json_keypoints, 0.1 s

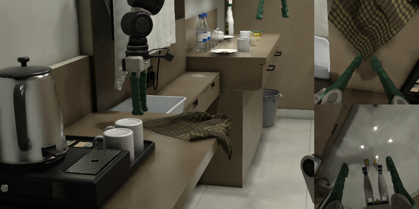R 512 23 1010, 0 0 -100, 0 -100 0, 124. L 175 807 801, 0 0 -100, -73 68 0, 30. Camera -1189 1466 1182, 86 -45 -24, -47 -88 -3
{"right": {"points": [511.9, 22.5, 1130.4, 512.0, 94.6, 1010.5, 512.1, -49.4, 1010.4]}, "left": {"points": [174.7, 807.1, 920.7, 156.2, 824.6, 800.8, 192.9, 790.1, 800.7]}}

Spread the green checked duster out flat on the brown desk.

{"right": {"points": [512.1, 23.1, 1130.2, 512.1, 95.1, 1010.2, 512.2, -48.9, 1010.2]}, "left": {"points": [179.3, 804.8, 896.8, 159.2, 820.1, 776.8, 199.1, 789.4, 776.8]}}
